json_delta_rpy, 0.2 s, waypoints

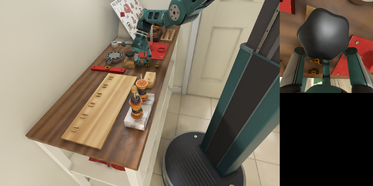R 233 -469 857, -1 -13 -99, -77 -63 9, 29, tips 0 -22 152, 20 11 152, -20 11 153. Base. Camera 478 296 1356, -20 -70 -69, -94 34 -7

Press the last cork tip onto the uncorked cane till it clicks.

{"arm": {"position": {"x": 0.0, "y": -0.1, "z": -2.1}, "rotation": {"roll": 0.0, "pitch": 0.2, "yaw": 0.0}, "grip": 0.13, "thumb": {"thumb_x": 0.0, "thumb_y": 4.0, "thumb_z": 0.9}, "index": {"index_x": -4.0, "index_y": -2.0, "index_z": 1.0}, "middle": {"middle_x": 5.0, "middle_y": -3.0, "middle_z": 0.0}}, "base": {"forward": -0.2, "left": 0.0, "turn_left": 0.0}}
